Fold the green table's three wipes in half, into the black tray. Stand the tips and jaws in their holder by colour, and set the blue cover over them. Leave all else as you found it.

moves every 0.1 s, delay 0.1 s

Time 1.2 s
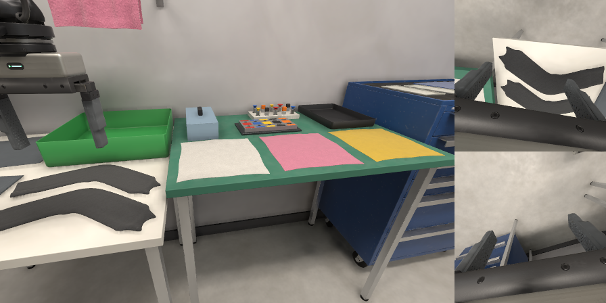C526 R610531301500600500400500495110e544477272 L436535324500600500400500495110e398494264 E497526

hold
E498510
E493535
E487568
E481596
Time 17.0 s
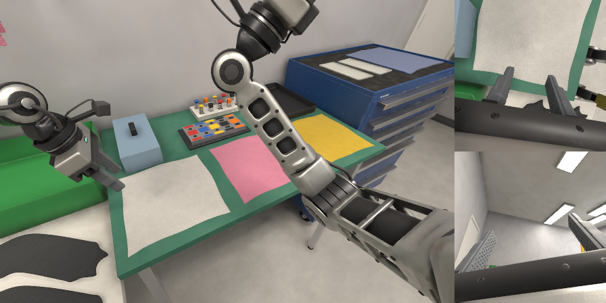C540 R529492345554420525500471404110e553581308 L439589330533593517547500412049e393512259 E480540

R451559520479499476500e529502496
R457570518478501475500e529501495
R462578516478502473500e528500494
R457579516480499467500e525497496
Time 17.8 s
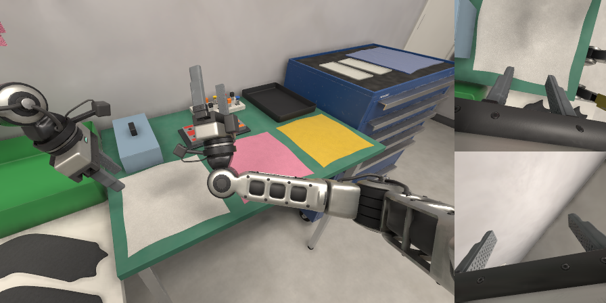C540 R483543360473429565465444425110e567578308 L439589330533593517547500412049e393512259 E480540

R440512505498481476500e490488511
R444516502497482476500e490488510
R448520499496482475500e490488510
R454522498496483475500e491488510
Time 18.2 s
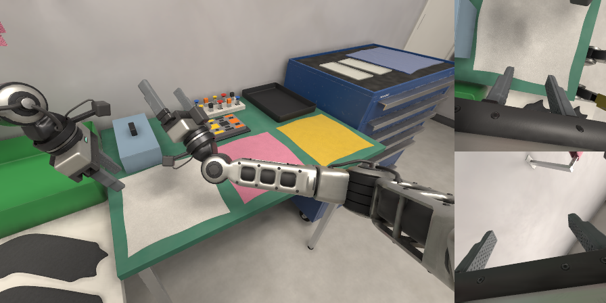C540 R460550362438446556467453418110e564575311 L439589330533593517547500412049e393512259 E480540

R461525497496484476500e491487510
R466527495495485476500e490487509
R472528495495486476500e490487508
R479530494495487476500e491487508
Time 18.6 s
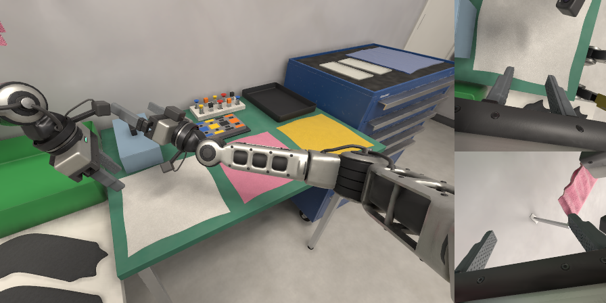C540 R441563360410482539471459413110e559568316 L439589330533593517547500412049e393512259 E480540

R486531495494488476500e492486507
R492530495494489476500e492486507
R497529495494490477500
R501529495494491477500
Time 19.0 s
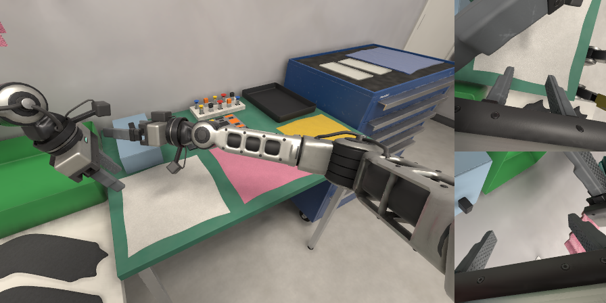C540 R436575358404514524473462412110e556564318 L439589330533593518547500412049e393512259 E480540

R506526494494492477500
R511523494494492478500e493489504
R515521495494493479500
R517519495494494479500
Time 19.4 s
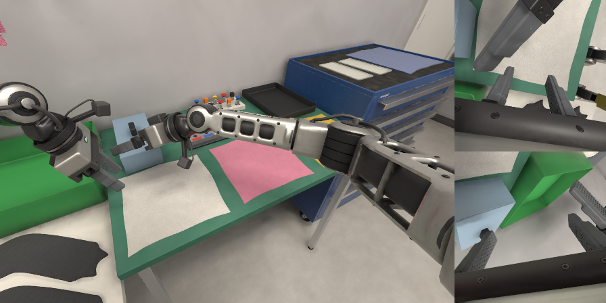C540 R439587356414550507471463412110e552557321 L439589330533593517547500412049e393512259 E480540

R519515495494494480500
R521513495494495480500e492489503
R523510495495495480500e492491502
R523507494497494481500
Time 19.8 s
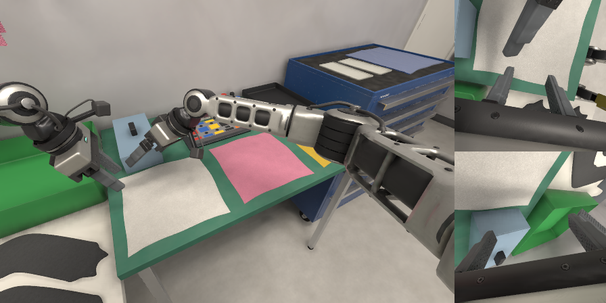C540 R448594353433574496467465412110e549552323 L439589330533593517547500412049e393512259 E480540

R524506494499492481500
R524505494502489481500
R524504494505485481500
R523503494507482481500
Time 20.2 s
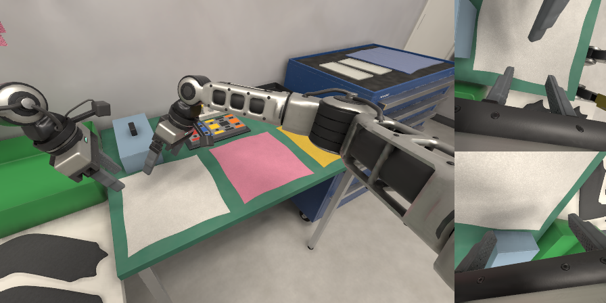C540 R459596351458590489471475408110e545546324 L439589330533593517547500412049e393512259 E480540

R524501496509479480500
R523499499510478480500
R521498501510478481500
R520496502509479482500
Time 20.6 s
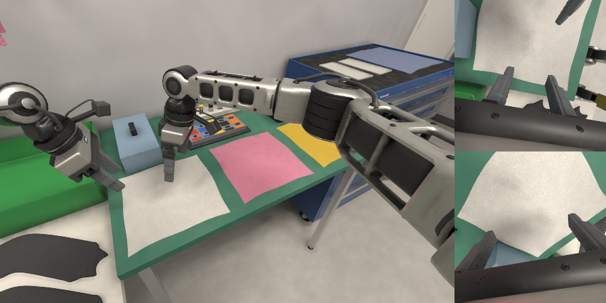C540 R468597350485599492494491401110e542541324 L439589330533593517547500412049e393512259 E480540

R518495503507481484500
R516493504506483485500
R514493504506485486500
R512492504505487488500
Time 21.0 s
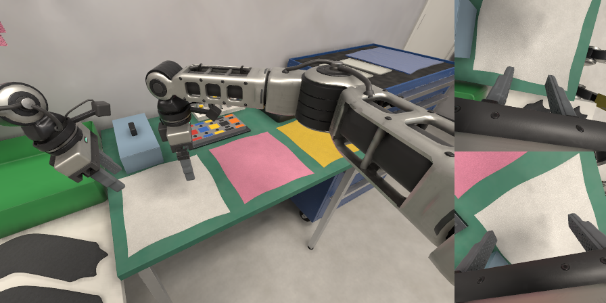C540 R477594351513599505525501403110e537535324 L439589330533593517547500412049e393512259 E480540

R511493504504489489500
R510493504503491490500
R508494503502492492500
R506494502502494494500
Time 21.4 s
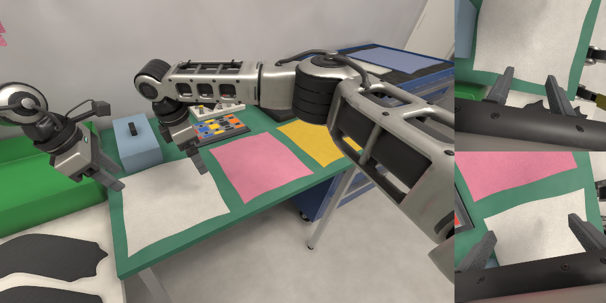C540 R481591353527595514541501409110e535532323 L439589330533593517547500412049e393512259 E480540

R505495502502495495500
R503497502501497496500
R502499501
R501499500500499499500
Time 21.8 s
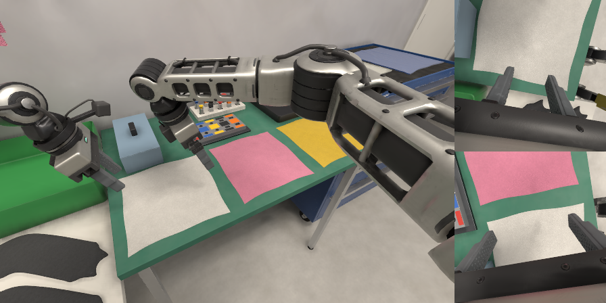C540 R483589354533593517547500411110e534531323 L439589330533593517547500412049e393512259 E480540

hold
hold
hold
R500511500500501500485 L500511501
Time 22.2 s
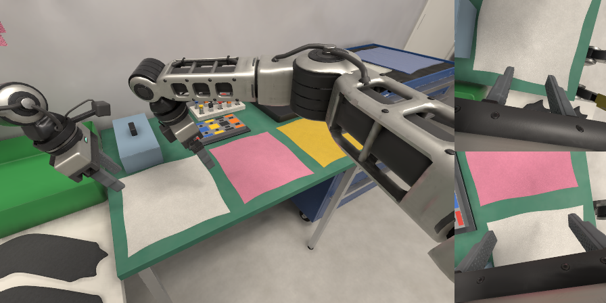C540 R483589354533593518547500412110e534531323 L439589330533593517547500412049e393512259 E480540

R500522501500501500470 L500522501
R501527502500500500500 L500527502
R501526501500500500484 L500526502
R501526501500500500500 L500526502
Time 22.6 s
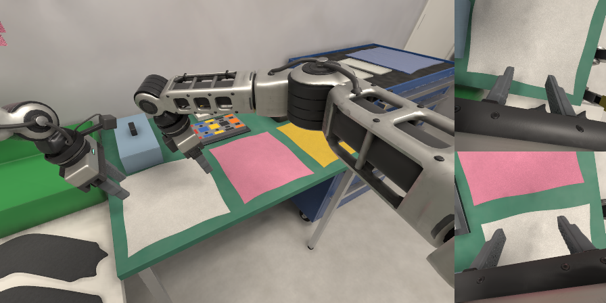C540 R484598354533593517547500412067e533535323 L439598331533593517547500412049e394516261 E480540

R500526501500500500485 L500526502
R501526501 L500525502
R501524501 L500524502
R500517500 L500518501
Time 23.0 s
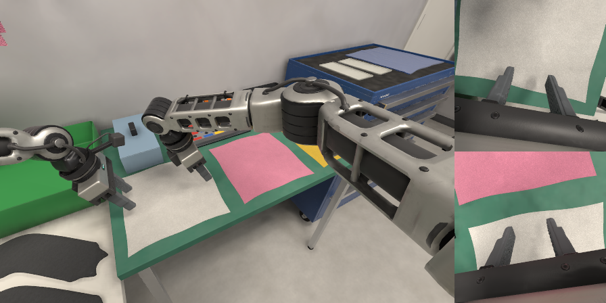C540 R484609355534593517546500411049e532541322 L439609332533593517547500412049e395523264 E480540

R499511500 L500511501
R500508500 L500507500
R501507500 L500507500
R500507500 L500507500
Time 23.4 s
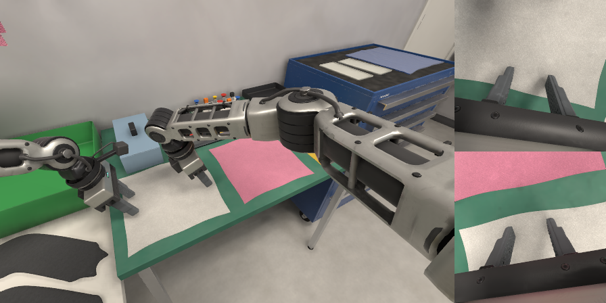C540 R484615355534593517547500412049e531545321 L439615332533593517547500412049e395527266 E480540

R500507500 L500506500
R500504500 L500504500
hold
hold
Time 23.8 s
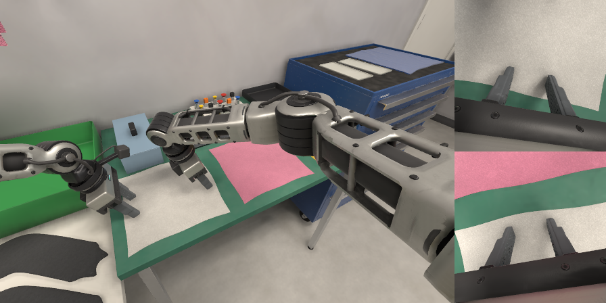C540 R484616355533593517547500411049e531546321 L439616332533593518547500412049e396528266 E480540

R500501500 L500502500
R500502500 L500503500
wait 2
R500502500500500500490 L500503500500500500490
R500502500500500500490 L500503500500500500490
L500503500500500500490
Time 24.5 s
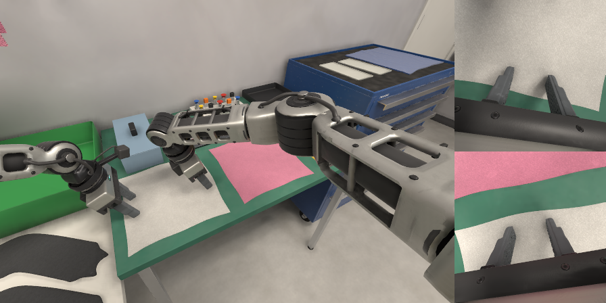C540 R484616355533593518546500411040e531546321 L439616332533593518547500412040e396528266 E480540

R500502501500500500503 L500503500500500500503
R500502501500500500495 L500503500500500500495
R500502500500499500490 L500503500499500500490
R500502500500499500490
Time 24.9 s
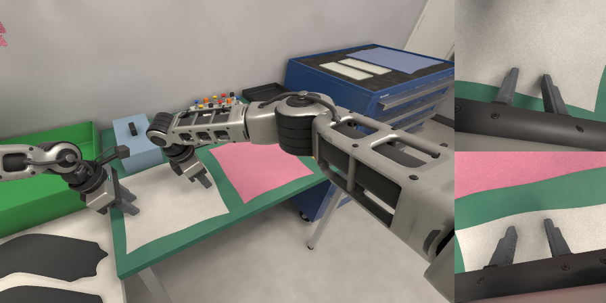C540 R484616355533593518547500412033e531546321 L439616332533593518547500412033e395528266 E480540

R500502500500500500504 L500503500500500500504
R500502500500500500496 L500503500500500500496
hold
hold
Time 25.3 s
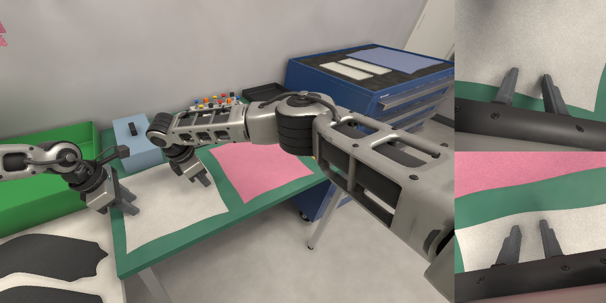C540 R484616355533593518547500412029e531546321 L439616332533593518547500412029e396528266 E480540

hold
R500502501500500500490 L500503499500500500490
R500502501500500500490 L500503499500500500490
R500502501500500500504 L499503500499500500503
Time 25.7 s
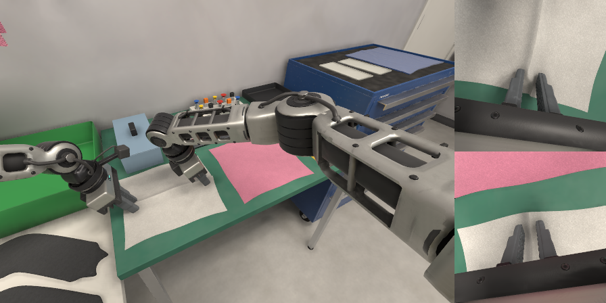C540 R484616355533593518547500412019e531546321 L439616332533592518547500412020e395528266 E480540

R501502501500500500496 L499503500499500500495
R501502500
L500503499
hold
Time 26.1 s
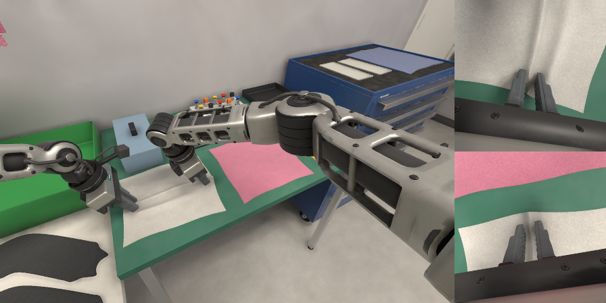C540 R484616355533593518547500412016e531546321 L439616332533593518547500412015e396528266 E480540

hold
R500502501500501500492 L500503499500500501492
R500502501500501500492 L500503499500500501492
R501502500500500500504 L499504499499500500504
hold
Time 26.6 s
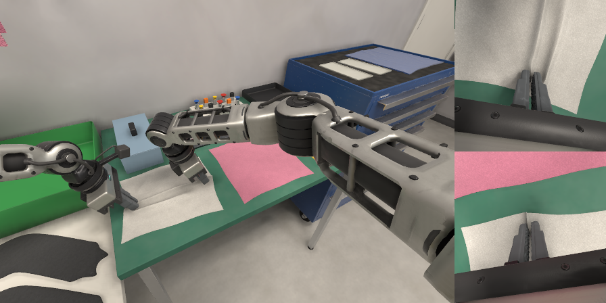C540 R484616355533593518547500412007e531546321 L440616332533593519547501412006e396528266 E480540

R501502501500500500495 L499504499499500500495
R501502501499500500495
hold
hold
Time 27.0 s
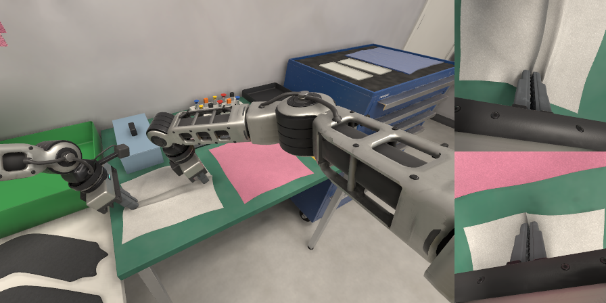C540 R484616355533593517547500412002e531546321 L439616333533592518547500412003e396528266 E480540

L499504498
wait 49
R500500501 L499502498
R500496501 L499498498
R501489500 L499492498e501491500
R501483500 L500486499
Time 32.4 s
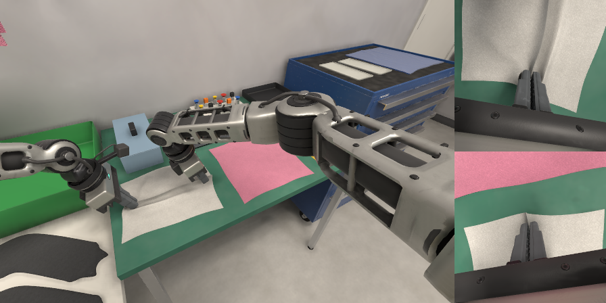C540 R484615355533593517547500412002e532545321 L439615332533593518547500412002e396526266 E480540

R501479501e502485503 L500480500
R500476500 L500476500
R500475500 L500475500
R500476500 L499475500
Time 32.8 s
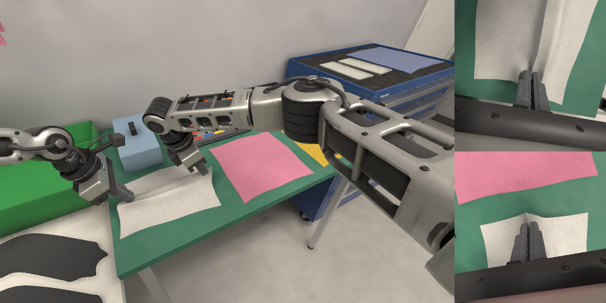C540 R484605354533593517547500412002e533539323 L440605332533593518547500412002e395520264 E480540

R500476500 L500476500
R500476500 L500476499
R501476500 L500475500
R501476500 L500476500
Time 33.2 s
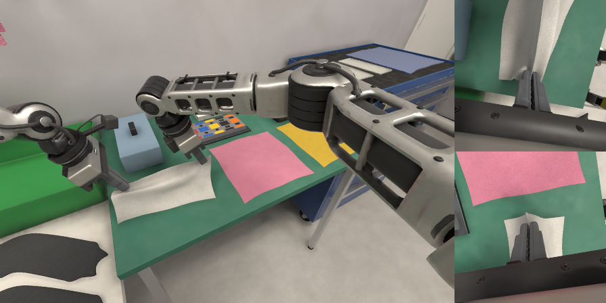C540 R484596355533593517547500412002e534535323 L439596332533593518547500412002e394516262 E480540

R500476500 L500476500
R500476500 L499476500
R500478500 L499478500
R500482501 L500482500
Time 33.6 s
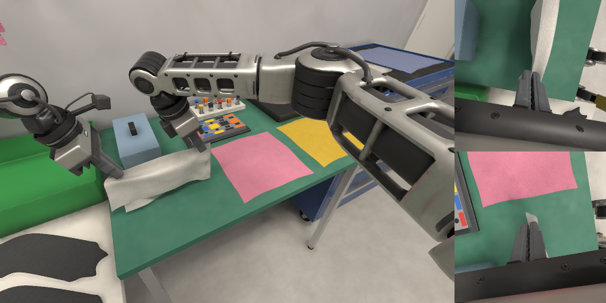C540 R484585354533593517547500412002e534530323 L439585332533593518547500412002e394511259 E480540

R500488501 L500487500
R500492500 L500492500e502493499
hold
hold
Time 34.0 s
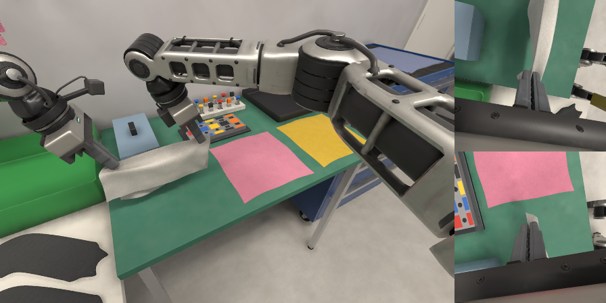C540 R484579355533593517547500412002e534527323 L439579332533593518547500412002e394508258 E480540

hold
hold
hold
hold
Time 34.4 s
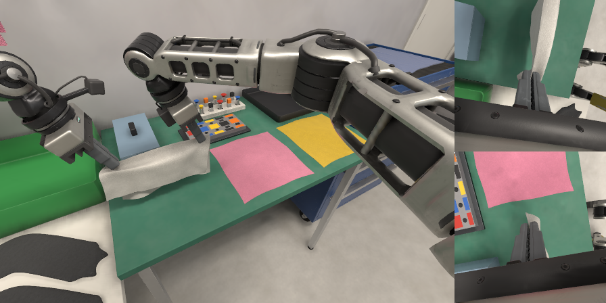C540 R484579355533593517547500412002e534527323 L439579332533593518547500412002e394508258 E480540

hold
hold
hold
hold
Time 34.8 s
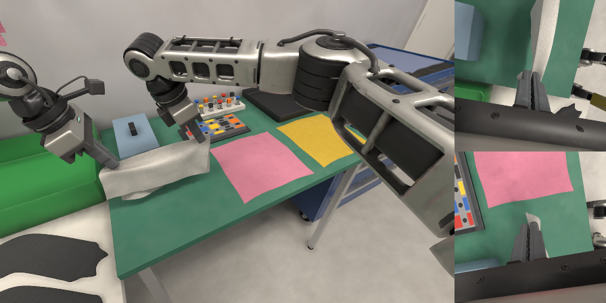C540 R484579355533593517547500412002e534527323 L440579332533593518547500412002e394508258 E480540

hold
hold
hold
hold
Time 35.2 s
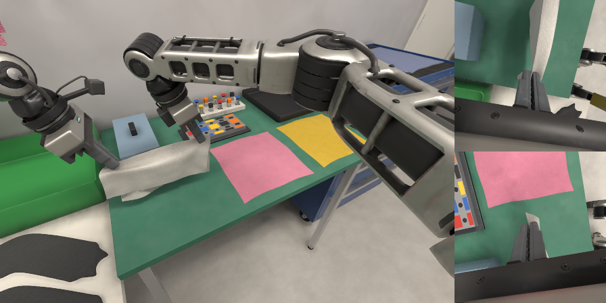C540 R484579355533593517547500412002e534527323 L440579332533593518547500412002e394508258 E480540

hold
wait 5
R501499497 L500499497
R501497492501501500500e504493500 L500498492500501500500
R501495484501502500500e505490500 L499496486500502500500
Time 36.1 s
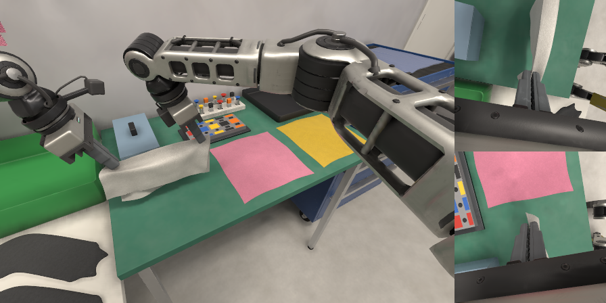C540 R484579353533593517547500412002e535526323 L440579331533593518547500412002e393508257 E480540

R502494477500502500500e505487500 L499494480500503500500
R502493472499503500500e505481498 L500493475500503501500
R502492468500504500500e504475496 L500492472499503501500
R503492466500504499500e503476495 L500492471499504500500
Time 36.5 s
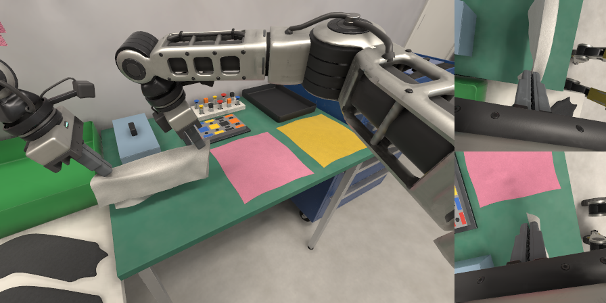C540 R485576343533593516543500410002e537518322 L440576322533593517543501410002e389505250 E480540

R503492466499504500500e503482496 L500492471500504500500
R502492466499504500500e501482495 L500492471500504500500
R503491466500504500500e500483495 L500491471499504500500
R502492469500503499500e499488496 L499493474499503500500
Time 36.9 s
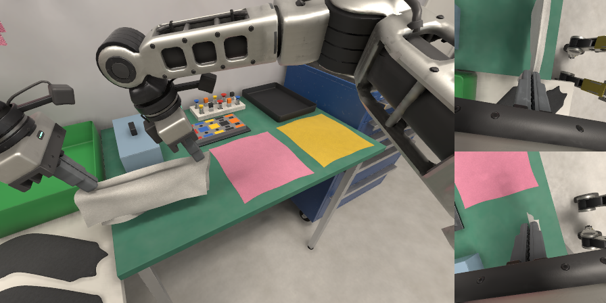C540 R486573328534593515538501407002e538510320 L440572309535593515538501408002e385503239 E480540

R502494474499503499500 L499494478499503500500
R501496482499502500500 L500496484
R501497489 L500498490
hold
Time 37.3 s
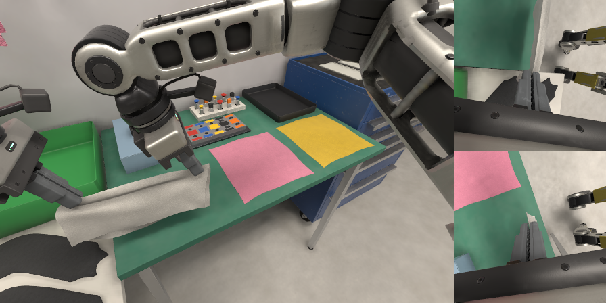C540 R486570319535593513535500406002e538508319 L440570301535593513535500406002e383503234 E480540

R500500499 L500500499500501500500
hold
hold
hold
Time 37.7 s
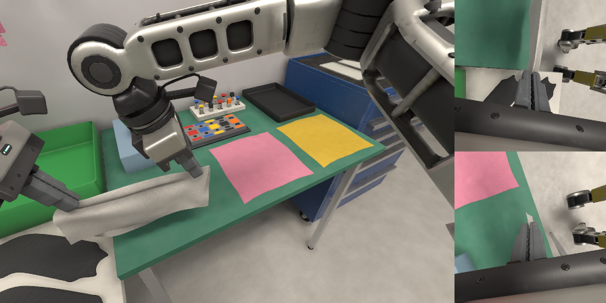C540 R486570317535593513535500406002e538508319 L440570300536593513534500406002e382503233 E480540

hold
hold
hold
B500500495
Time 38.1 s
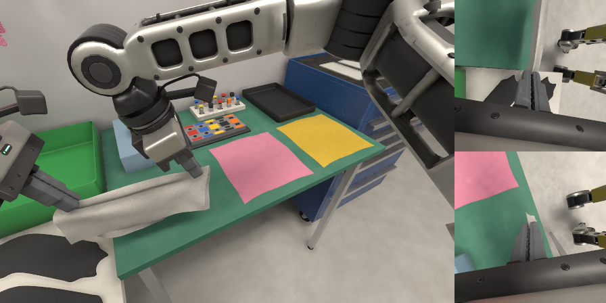C540 R486570317535593513535500406002e538508319 L440570300536593513534500406002e382503234 E480540

B500500483
B501500468
R502500500 B503500453
R502500500500501500500 L500500501 B504500442
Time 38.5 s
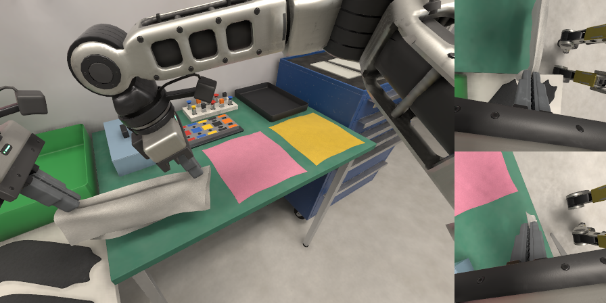C540 R486570317535593513535500406002e540508319 L440570300536593513534500406002e383503237 E480540

R501500501 B504500435
B504500432
L501499500 B503499432
B503499438
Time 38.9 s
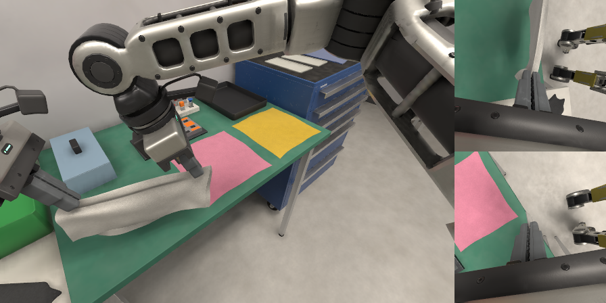C540 R487570317535593513534500406002e541508319 L440570300536593513534500406002e383503237 E480540

B503500448
L499500499 B502500460
B501500475
L499500499 B501500490
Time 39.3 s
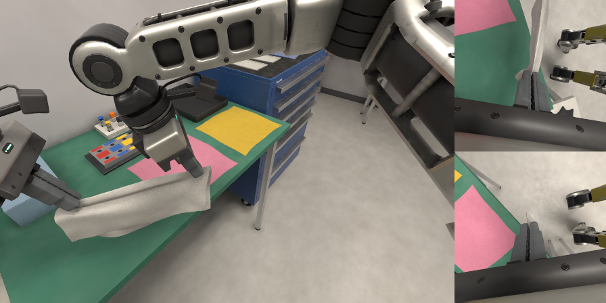C540 R487570317535593512534500406002e539508319 L440570300536593513534500406002e383503234 E480540

R499500499 L498500499
B500500499
R500500500 B500500496
B500500494
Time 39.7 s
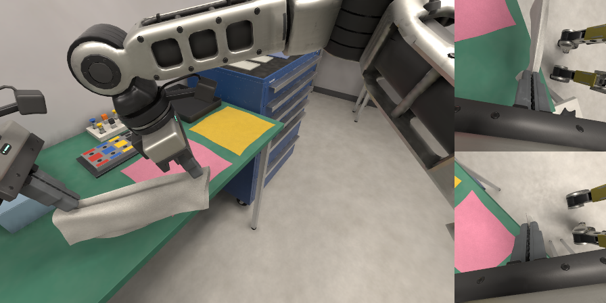C540 R486570317535593513534500406002e538508319 L440570300536593513534500406002e382503233 E480540

B500500493
B501500492
B501500491
B501500489
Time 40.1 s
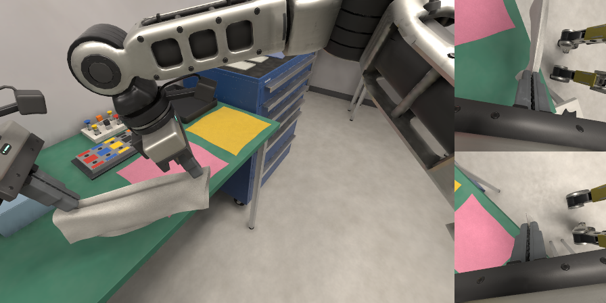C540 R486570317535593513534500406002e538508319 L439570300536593513534500406002e382503234 E480540

B500500488
B500500487
B501500486
B501500485
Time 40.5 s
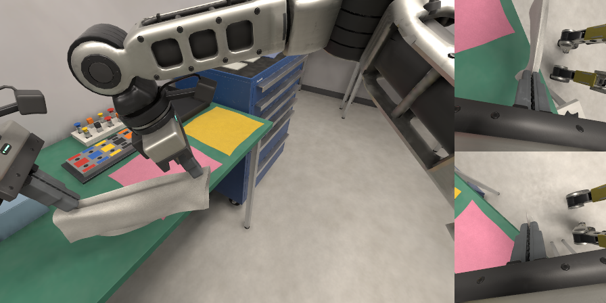C540 R486570317535593513534500406002e539508319 L439570300536593513534500406002e382503234 E480540

B501500484
B501500484
B501500483
B501500483
